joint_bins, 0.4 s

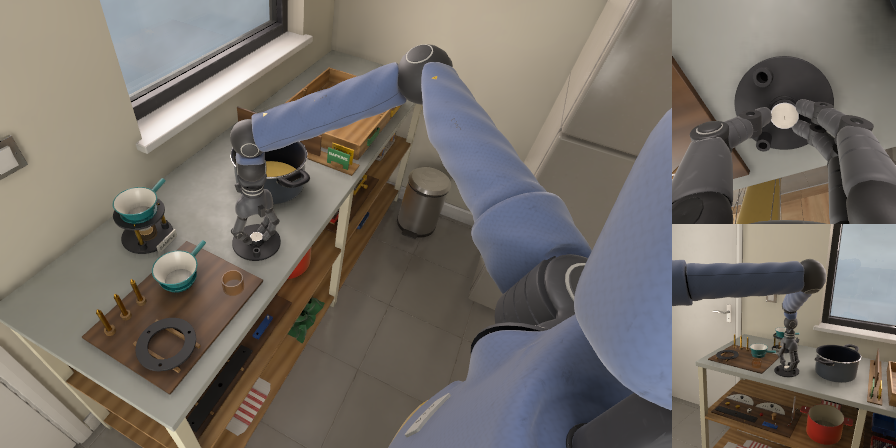R joints 101 45 -125 92 -62 6 -119, 806 -391 895, 1 0 -100, -26 -97 -1, 29, tips 0 -28 176, 15 24 178, -15 23 178. Torso joints 786. Base. Camera 178 181 1825, 36 -59 -72, -80 -59 8

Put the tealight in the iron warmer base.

128 128 128 128 128 128 128 43 128 123 130 128 133 130 128 131 129 128 128 128 128
